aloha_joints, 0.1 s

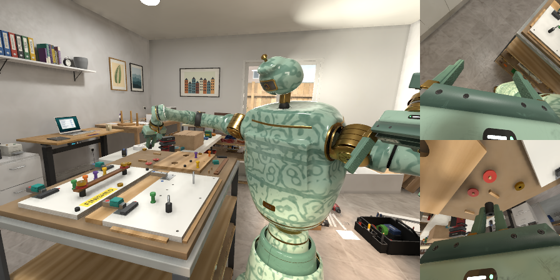R joints 140 90 -117 111 111 -135 -31, 418 -589 130, 5 -54 -84, 100 9 1, 18. L joints 149 100 -88 134 147 -115 56, 369 372 254, 54 -22 -81, -38 -92 -1, 110. Torso joints 224. Base. Camera 798 458 376, -58 -79 -20, -81 59 2
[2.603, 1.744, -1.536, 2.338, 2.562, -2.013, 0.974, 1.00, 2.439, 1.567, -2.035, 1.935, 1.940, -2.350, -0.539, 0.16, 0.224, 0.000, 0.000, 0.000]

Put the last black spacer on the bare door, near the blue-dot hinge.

[2.603, 1.744, -1.537, 2.338, 2.561, -2.011, 0.972, 1.00, 2.402, 1.465, -2.028, 2.043, 2.088, -2.424, -0.294, 0.00, 0.224, 0.000, 0.000, 0.000]
